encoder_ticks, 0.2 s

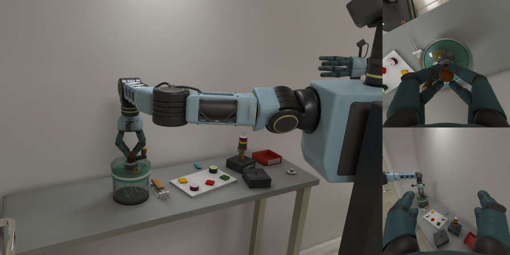R joints 35 42 -11 136 87 -54 86, 420 -48 477, 40 91 -7, 92 -40 2, 112, tips 19 -66 131, 19 66 131, -19 66 131, -19 -66 131. L joints 27 90 -32 75 -88 86 72, 384 620 174, 0 0 -100, 5 100 0, 7, tips 20 10 129, 19 -13 128, -19 -12 130, -19 13 129. Torso joints 778. Base. Camera -729 581 648, 94 -14 -33, -13 -99 5
2451,2529,1928,3595,3041,1438,3023,112,19,-66,131,19,66,131,-19,66,131,-19,-66,131,2360,3077,1689,2896,1043,3027,2863,7,20,10,129,19,-13,128,-19,-12,130,-19,13,129,778,0,0,2048

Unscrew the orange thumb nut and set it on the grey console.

2451,2529,1928,3595,3041,1438,3023,112,19,-66,131,19,66,131,-19,66,131,-19,-66,131,2359,3074,1693,2899,1033,3030,2463,13,19,15,130,19,-14,128,-19,-16,130,-19,14,129,778,0,0,2048
